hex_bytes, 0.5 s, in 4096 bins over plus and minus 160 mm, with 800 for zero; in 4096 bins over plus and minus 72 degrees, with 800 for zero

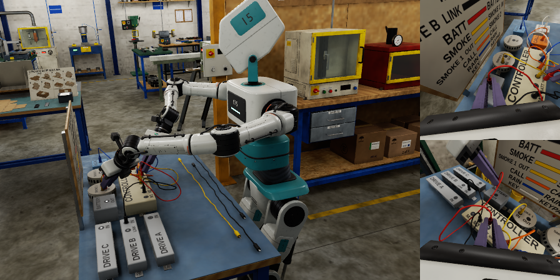R -296 593 1331, -42 71 -57, -80 0 60, 12. L -407 582 1187, -55 71 44, 62 0 78, 12. Base. Camera 720, -1 34 94, 100 4 0

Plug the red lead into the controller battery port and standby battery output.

7187E5938800800800FFE7127EC93A800800800FFA800800800
